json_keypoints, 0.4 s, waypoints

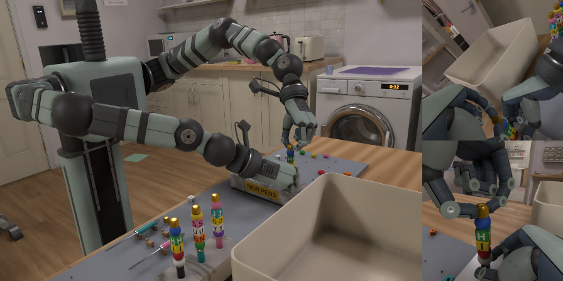R 663 99 67, -6 74 -67, 100 8 0, 2, tips 13 27 104, 14 46 106, 6 37 53, -8 36 47. L 660 101 140, -12 -23 -97, -90 43 1, 3, tips 16 -27 91, 17 -48 92, 6 -38 53, -8 -35 47. Base. Camera 1002 -510 410, -66 68 -32, 74 67 -8
{"right": {"points": [669.4, 10.1, 147.4, 651.9, 97.9, 66.8, 673.6, 99.6, 66.9], "thumb": [13.5, 27.3, 104.2], "index": [13.5, 45.9, 105.7], "middle": [5.7, 37.4, 53.0], "ring": [-8.5, 35.9, 47.0]}, "left": {"points": [674.4, 129.4, 256.1, 650.0, 106.2, 140.4, 670.8, 96.4, 140.2], "thumb": [16.0, -27.0, 90.6], "index": [16.6, -47.7, 91.6], "middle": [5.6, -37.6, 53.4], "ring": [-8.2, -35.1, 47.4]}, "base": [0.0, 0.0, 0.000]}

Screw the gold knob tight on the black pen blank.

{"right": {"points": [669.3, 8.8, 147.1, 652.5, 96.7, 66.6, 672.5, 98.3, 66.7], "thumb": [11.5, 35.3, 102.3], "index": [15.5, 34.5, 101.5], "middle": [5.7, 37.6, 53.5], "ring": [-8.4, 35.9, 46.9]}, "left": {"points": [684.8, 121.6, 255.1, 653.6, 108.3, 139.6, 667.0, 93.5, 139.4], "thumb": [15.5, -26.9, 90.1], "index": [16.6, -46.8, 91.7], "middle": [5.6, -37.6, 54.2], "ring": [-8.2, -36.1, 47.3]}, "base": [0.0, 0.1, 0.000]}
